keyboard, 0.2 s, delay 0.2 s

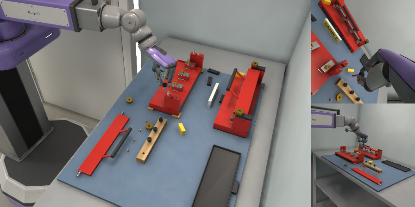R 29 638 765, -7 95 -29, 96 -2 -29, 0, tips 16 39 121, 16 64 123, 7 33 73, -8 29 67, -17 31 59. Base. Camera 820, 0 69 72, 100 0 0

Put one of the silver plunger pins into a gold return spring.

> d16 f12 w40 e2
